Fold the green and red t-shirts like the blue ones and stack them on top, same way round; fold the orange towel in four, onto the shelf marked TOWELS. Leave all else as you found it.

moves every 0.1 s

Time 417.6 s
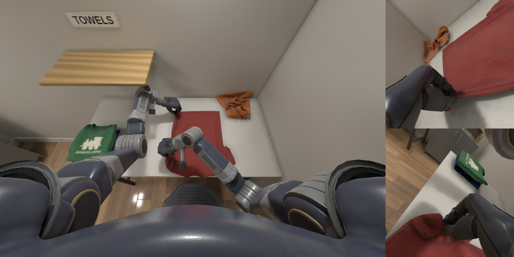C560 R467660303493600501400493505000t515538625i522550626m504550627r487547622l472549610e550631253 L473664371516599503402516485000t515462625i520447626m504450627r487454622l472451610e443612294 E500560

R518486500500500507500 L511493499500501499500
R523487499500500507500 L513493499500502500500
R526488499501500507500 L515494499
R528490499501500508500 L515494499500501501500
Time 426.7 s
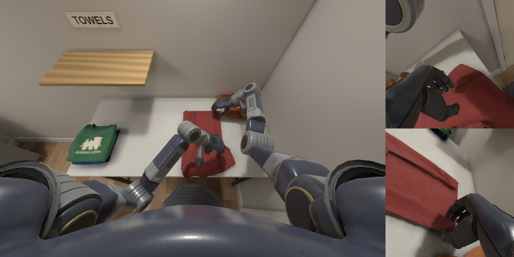C560 R539665372490599501402490516028t515525624i521569625m504568625r487569622l473571609e557611296 L524654304500600500400500491034t515478624i521429625m504429625r488428622l473427609e449631253 E500560

hold
L500499499
hold
hold
Re495498502
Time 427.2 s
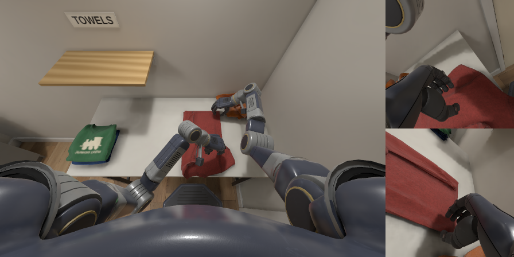C560 R539665372490599501402490516028t515525624i521569625m504568625r487569622l473571609e557611296 L524653304500600500400500492034t515478624i521429625m504429625r488428622l473427609e449631253 E500560

Re490498504
Re488497504
Re489496505
Re489495505
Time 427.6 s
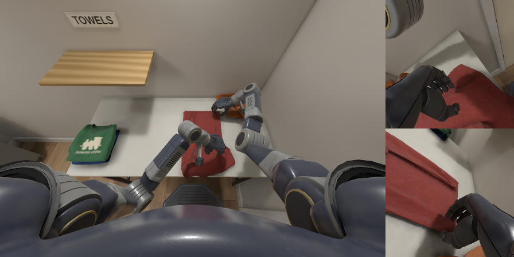C560 R539665372489599502402489516028t515525624i521569625m504568625r487569622l473571609e553610297 L524653304500600500400500492034t515478624i521429625m504429625r488428622l473427609e449631253 E500560

hold
hold
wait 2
R500498499501499500500
R500497501
